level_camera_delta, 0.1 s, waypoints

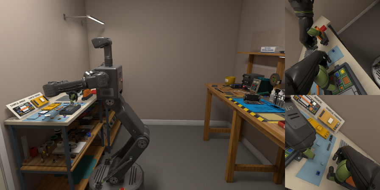R -624 440 1678, 1 100 0, -100 1 10, 12, tips 17 28 107, 18 65 108, 6 43 74, -10 40 66, -21 39 59. L -620 475 1547, 1 100 4, -7 4 -100, 31, tips 16 -15 109, 16 -78 110, 6 -43 74, -10 -40 66, -21 -39 60. Base. Camera 518, 0 25 97, 100 1 0

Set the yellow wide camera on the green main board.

R503493498500531501498t501502500i500498500m500500500r500500500l500500499 L469490486499489500481t502486497i502512498m500500499r500500500l500500500 B500500500
